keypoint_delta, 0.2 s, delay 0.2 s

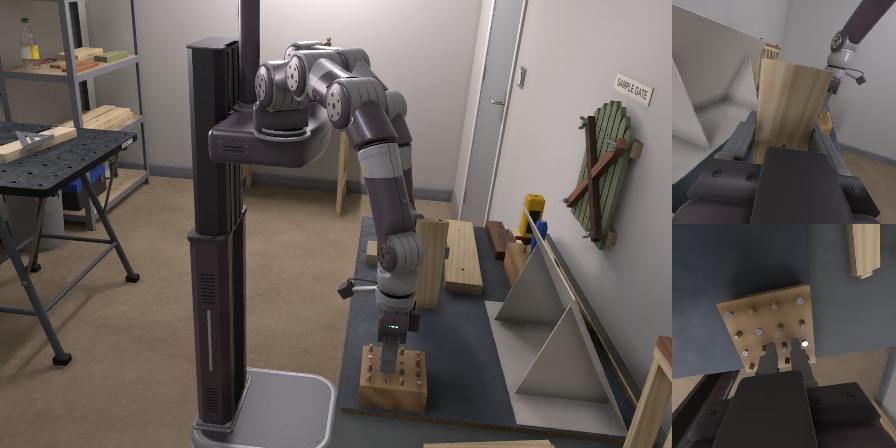R 132 647 855, 0 100 1, -10 1 -100, 21. L 244 575 1166, 17 0 -99, -99 0 -17, 70. Base. Camera 1572, 2 41 91, 100 -6 0

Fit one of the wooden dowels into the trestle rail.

R500514499500500502500500501 L499504500511500502490500499 B500500500
